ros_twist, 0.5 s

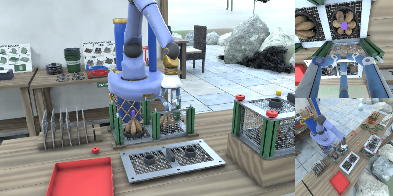R 485 76 152, 10 -3 -99, 57 82 3, 18, tips 0 -17 147, 15 8 146, -15 8 147. Base. Camera 1535 -316 584, -91 24 -33, 27 96 -3

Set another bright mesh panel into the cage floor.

twist: {linear: {x: -0.069, y: -0.215, z: 0.061}, angular: {x: 0.04, y: 0.03, z: -0.87}}
gripper: {position: 0.018}
thumb: {thumb_x: 0.000, thumb_y: 0.000, thumb_z: 0.000}
index: {index_x: 0.000, index_y: 0.000, index_z: 0.000}
middle: {middle_x: 0.000, middle_y: 0.000, middle_z: 0.000}
cmd_vel: {linear: {x: 0.000, y: 0.000}, angular: {z: 0.000}}
